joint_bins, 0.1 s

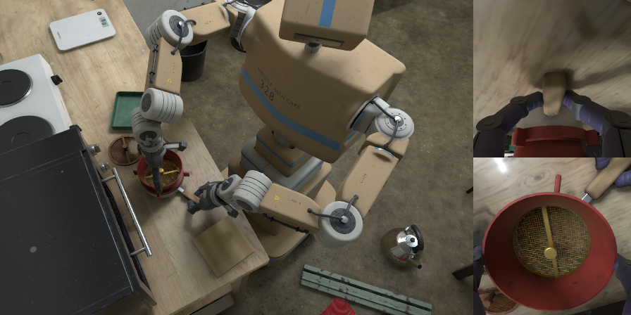R joints 120 -3 -122 62 -75 39 102, 479 -125 876, -2 -1 -100, 65 76 -2, 125, tips 0 -76 145, 0 66 145. L joints 90 18 -85 92 -59 -4 -3, 452 -8 820, 16 -55 -82, 96 27 1, 16, tips 0 18 146, 0 -15 146. Torso joints 369. Base. Camera 698 358 1823, -38 -33 -87, -72 69 5

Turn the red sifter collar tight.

128 128 128 128 128 128 128 255 128 126 127 128 130 128 128 128 128 128 128 128 128 42 128 130 128 128 126 128 128 128 128 128
